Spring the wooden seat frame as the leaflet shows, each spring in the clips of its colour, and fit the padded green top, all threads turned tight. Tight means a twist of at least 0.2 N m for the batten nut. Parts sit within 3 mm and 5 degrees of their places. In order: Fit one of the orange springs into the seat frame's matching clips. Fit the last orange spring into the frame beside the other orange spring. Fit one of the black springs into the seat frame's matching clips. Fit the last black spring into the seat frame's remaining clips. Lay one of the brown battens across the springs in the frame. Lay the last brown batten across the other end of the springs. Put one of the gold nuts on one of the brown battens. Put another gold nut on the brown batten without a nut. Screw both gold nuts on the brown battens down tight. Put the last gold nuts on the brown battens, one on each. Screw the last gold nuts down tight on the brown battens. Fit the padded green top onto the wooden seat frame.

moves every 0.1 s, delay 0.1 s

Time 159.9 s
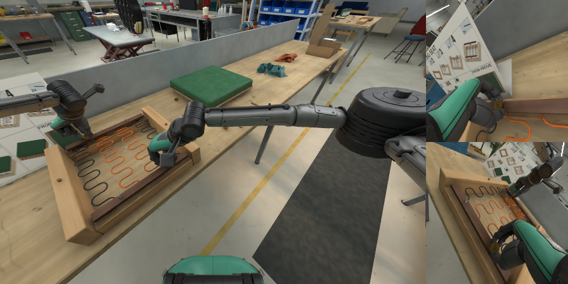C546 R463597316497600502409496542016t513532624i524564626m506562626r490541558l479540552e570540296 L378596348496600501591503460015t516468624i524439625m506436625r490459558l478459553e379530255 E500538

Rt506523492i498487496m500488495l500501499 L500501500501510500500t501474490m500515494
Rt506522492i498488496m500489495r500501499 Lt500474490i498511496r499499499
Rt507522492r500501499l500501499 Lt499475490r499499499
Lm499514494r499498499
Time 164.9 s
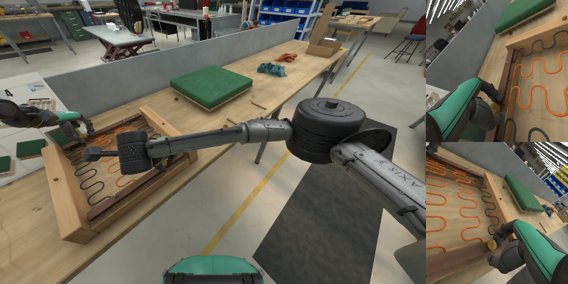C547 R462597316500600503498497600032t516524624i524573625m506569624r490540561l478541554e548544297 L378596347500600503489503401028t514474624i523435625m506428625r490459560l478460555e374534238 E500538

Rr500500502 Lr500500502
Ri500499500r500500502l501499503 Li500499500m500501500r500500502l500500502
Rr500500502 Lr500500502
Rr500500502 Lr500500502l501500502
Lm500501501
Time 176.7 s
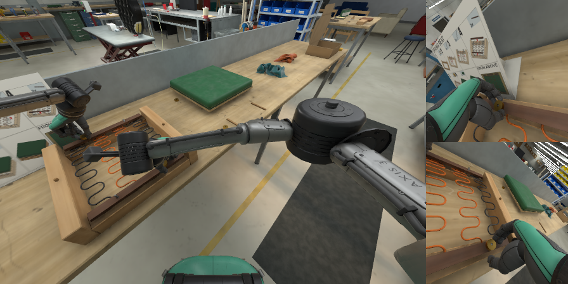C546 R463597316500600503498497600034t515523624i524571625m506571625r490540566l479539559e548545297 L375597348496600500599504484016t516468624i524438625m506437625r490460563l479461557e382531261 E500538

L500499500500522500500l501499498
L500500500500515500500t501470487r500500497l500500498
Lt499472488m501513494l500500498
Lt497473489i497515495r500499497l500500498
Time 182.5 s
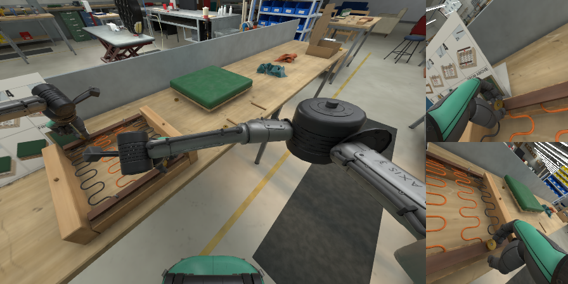C546 R463597316500600503498496600034t515523624i524571625m506571625r490540566l479539559e548545297 L375597348496600501587504451014t519467623i524437625m505439624r490459556l478459552e378532253 E500538

L501499502500509500500t495472488r500498499
hold
Lt493472487m501510495
hold
L501499502501502500500
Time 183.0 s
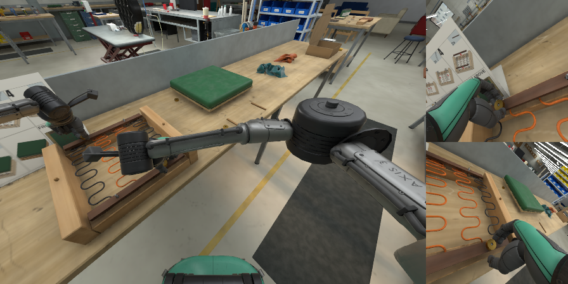C546 R463597316500600504498496600034t515523624i524571625m506571625r490540566l479539559e548545297 L375597348496600501582504443014t520467623i524437625m505439624r490457556l478458551e377533250 E500538

L501499502501507499500
L501499502500512499500t492472488m501510496
L501499502500515500500
L501499502500514500500t491472487i497517494
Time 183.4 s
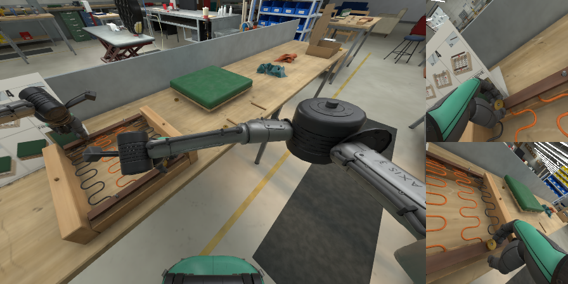C546 R463597316500600504498496600034t515523624i524571625m506571625r490540566l479539559e548545297 L375597348497600502577503436014t520467623i524436625m505439624r490457556l478458551e376533248 E500538

L501499501500510500500
hold
Lt490472487
hold
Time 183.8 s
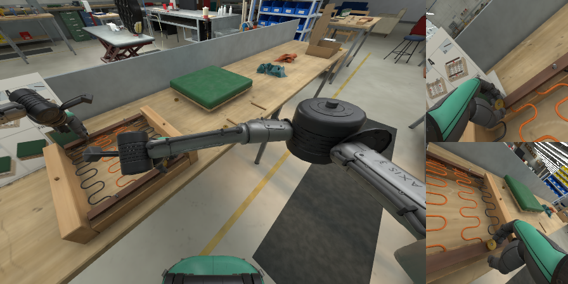C546 R463597316500600503498497600034t515523624i524571625m506571625r490540566l479539559e549545297 L375597348497600502568503427015t519467623i525435625m506440624r490457556l478458551e375533246 E500538

Lt497480492i497513496m500507497
L502499501t497493498i499505499m500502499
L502498502500500500500t500501500i500499500m500499500
L502498503t500501500
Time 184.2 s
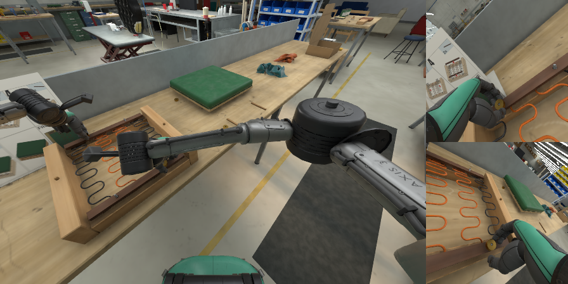C546 R463597316500600503498497600034t515523624i524571625m506571625r490540566l479539559e549545297 L375597348497600502568503427015t520467623i524435625m505439624r490457556l478458551e375533246 E500538

L502498503500499500500t499502500i500498500m500498500
L502498503t499502500i500498500m500497500
L502498502500497500500t499506500i500494500m501494500r500501501l500501501e501495503
L501499500500489500500t497507500m501492500r500501502l500500503
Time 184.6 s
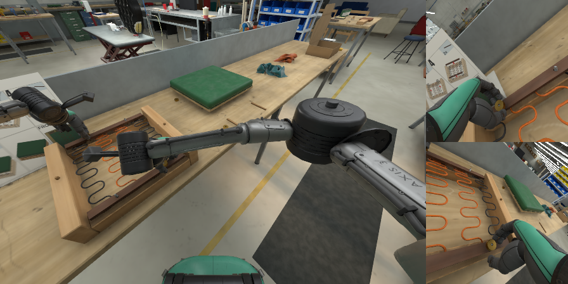C546 R463597316500600503498497600034t515523624i524571625m506571625r490540566l479539559e548545297 L376596349497600502569503428022t519471624i525433625m505436625r490457556l478458551e376533247 E500538

L500499499500480500500i499498500r500502506l500501504
L500501500500469500500t497503500i499500500r500501504l501502506
L499500501500460501500m500500501r500502507
L500500501499461501500l500501502
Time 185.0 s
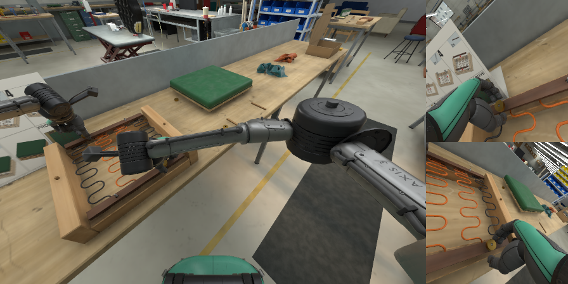C546 R463597316500600504498496600034t515523624i524571625m506571625r490540566l479539559e548545297 L376596349497600502590503456034t516477624i524429625m506428625r490459561l478460556e380531257 E500538

L500500500499467501500r500501504l500500502e519496532
L500499500500480501500t499500501
hold
L500500499l501501501
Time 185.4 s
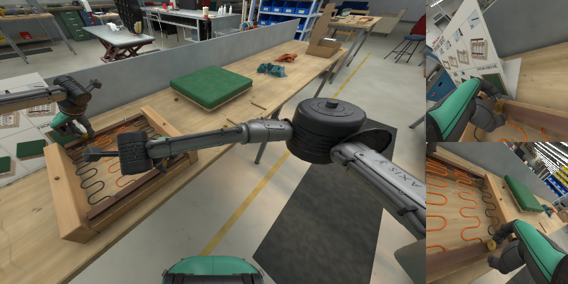C546 R462597316500600503498497600034t515523624i524571625m506571625r490540566l479539559e548544296 L375596350496600500600504493034t516478624i524429625m506429626r490460565l478460558e385530265 E500538

hold
Lt500496499i500502500m500504499
L501501501t500491499i500508500m500509499
L501502501t500488500i500512500m500511500
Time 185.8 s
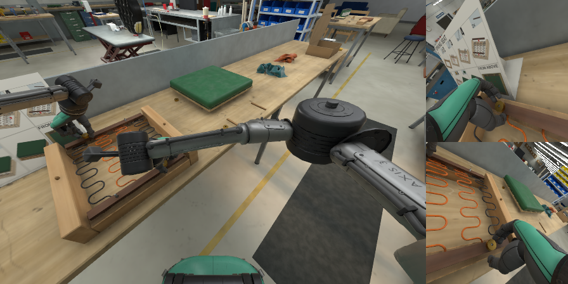C546 R463597316500600503498497600034t515523624i524571625m506571625r490540566l479539559e548545297 L376596350496600500600504494033t515477625i524429625m506430626r490460566l479461559e385530265 E500538

Lt500497500i500501500m500501500
L501500500500501500500t501488496i499503498m500504497r500499498l500499498
L501501500500502499500t503476490i498508496m500510494r500500497l500500497
L500501500500504500500t503470487i498514495m499515493l501500497
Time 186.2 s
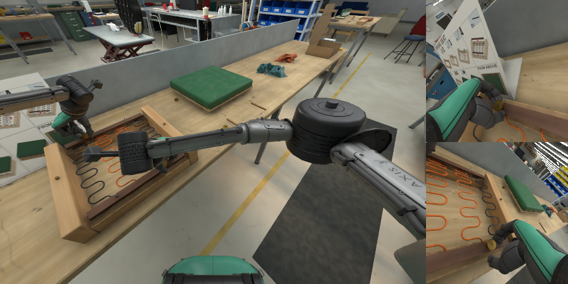C546 R463597316500600503498497600034t515523624i524571625m506571625r490540566l479539559e548545297 L376596350496600500600504493020t515470624i524435625m506435625r490460565l479461559e385530266 E500538

L500499500500509500500r500500497l501499497
L500499500500515500500t503471488i498514495m500516493r500500497l501499498
L500499500500521500500t502472488l500500498
L500499500500522500500t500472488m500515494r499500497l500500498
